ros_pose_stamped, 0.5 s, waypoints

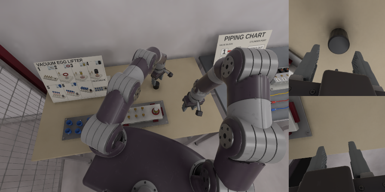R 403 -97 173, 0 0 -100, 53 -85 0, 44. L 585 147 88, -1 0 -100, 91 -41 -1, 64. Base. Camera 6 24 893, 46 18 -87, 36 -93 0
right_pose: {position: {x: 0.4034, y: -0.0970, z: 0.1729}, orientation: {x: 0.961, y: 0.276, z: 0.000, w: 0.001}}
right_gripper: {position: 0.0438}
left_pose: {position: {x: 0.5849, y: 0.1470, z: 0.0885}, orientation: {x: -0.840, y: -0.542, z: 0.002, w: 0.002}}
left_gripper: {position: 0.0640}
base: {forward: 0.0000, left: 0.0000, turn_left: 0.000}

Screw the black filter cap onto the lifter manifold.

right_pose: {position: {x: 0.4035, y: -0.0969, z: 0.1729}, orientation: {x: 0.961, y: 0.276, z: 0.001, w: 0.001}}
left_pose: {position: {x: 0.5906, y: 0.1527, z: 0.0662}, orientation: {x: -0.840, y: -0.542, z: 0.002, w: 0.002}}
base: {forward: 0.0002, left: 0.0000, turn_left: 0.000}
